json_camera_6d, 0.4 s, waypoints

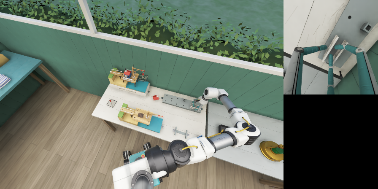R 546 131 1134, 1 51 86, 32 -82 48, 28, tips 0 -20 199, 18 10 200, -18 10 199. Base. Camera 1101, -1 -51 -86
{"arm": {"position": [0.546, 0.131, 1.134], "rotation": [-0.948, -0.268, 0.169, 0.317, -0.820, 0.476], "gripper": 0.028, "thumb": [0.000, -0.020, 0.199], "index": [0.018, 0.010, 0.200], "middle": [-0.018, 0.010, 0.199]}, "base": [0.000, 0.000, 0.000]}

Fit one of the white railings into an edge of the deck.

{"arm": {"position": [0.546, 0.131, 1.134], "rotation": [-0.948, -0.268, 0.169, 0.317, -0.820, 0.476], "gripper": 0.012, "thumb": [0.000, -0.012, 0.199], "index": [0.009, 0.005, 0.200], "middle": [-0.011, 0.007, 0.199]}, "base": [0.000, 0.000, 0.000]}
